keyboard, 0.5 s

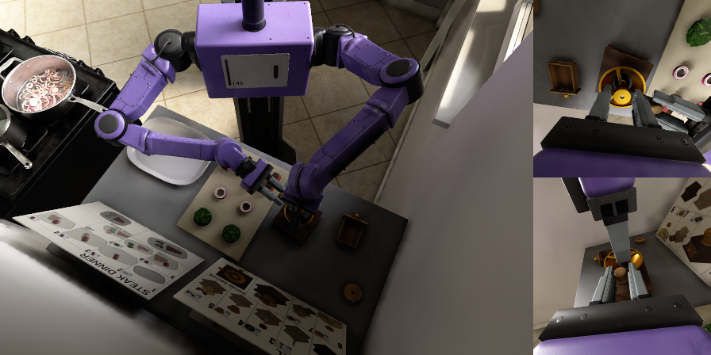R 35 932 340, 77 31 -55, -58 -1 -82, 25. L 85 925 302, 0 100 0, -89 0 46, 38. Base. Camera 1074, -1 92 40, 100 1 0

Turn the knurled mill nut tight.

L> q59
